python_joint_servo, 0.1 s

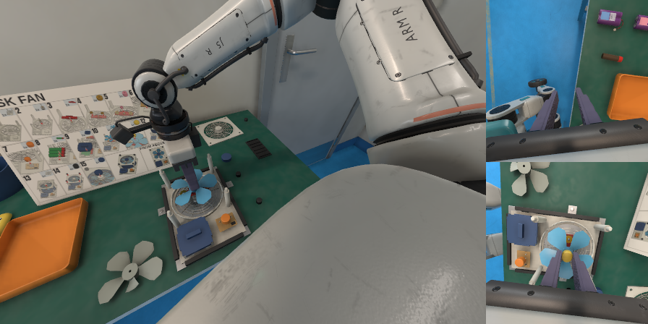R joints 130 25 -132 107 -59 62 167, 427 -133 84, 0 0 -100, 96 -28 0, 24. L joints 107 80 -87 130 105 -103 -38, 316 327 135, -1 0 -100, 100 1 0, 40. Torso joints 275. Base. Head -42 46. Camera 130 -54 445, 52 -46 -72, -67 -74 0
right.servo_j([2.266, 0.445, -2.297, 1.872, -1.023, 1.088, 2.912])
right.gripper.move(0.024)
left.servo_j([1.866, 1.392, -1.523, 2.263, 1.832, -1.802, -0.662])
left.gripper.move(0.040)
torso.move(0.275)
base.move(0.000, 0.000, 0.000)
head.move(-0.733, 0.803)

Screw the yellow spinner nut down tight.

right.servo_j([2.267, 0.444, -2.298, 1.872, -1.023, 1.088, 2.918])
right.gripper.move(0.000)
head.move(-0.731, 0.803)
